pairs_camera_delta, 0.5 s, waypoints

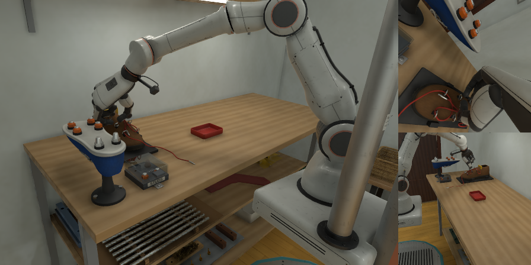R -301 -38 978, -11 60 79, -89 30 -35, 2, tips 24 50 154, 25 84 156, 9 62 105, -14 57 93, -30 55 84. Base. Camera 445, 4 -93 -37

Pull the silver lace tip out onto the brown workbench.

position x=+22 y=+6 z=-18 rotation rx=-3.7 ry=+2.5 rz=+0.3 grip=-2 thumb thumb_x=+0 thumb_y=+2 thumb_z=+0 index index_x=+0 index_y=-2 index_z=+0 middle middle_x=+0 middle_y=+0 middle_z=-1 ring ring_x=+0 ring_y=+1 ring_z=-1 little little_x=+0 little_y=+0 little_z=+0 | base forward=+0 left=+0 turn_left=+0.0
